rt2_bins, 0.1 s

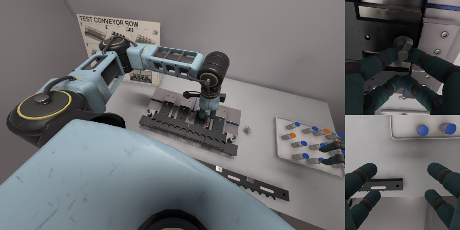R 381 -369 195, 0 0 -100, 20 -98 0, 56, tips 19 -36 131, 19 36 131, -19 36 131, -19 -36 131. L 373 20 118, 7 -19 -98, 95 31 1, 8, tips 19 12 130, 19 -12 131, -19 -5 130, -19 5 130. Base. Camera 106 31 549, 38 23 -90, 52 -86 0

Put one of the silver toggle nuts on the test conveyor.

0 128 128 128 128 128 128 126 128 128 128 128 128 128 128 128 128 128 128 128 128 128 128 128 128 128 255 128 128 128 128 128 128 128 128 128 128 128 128 128 128 128
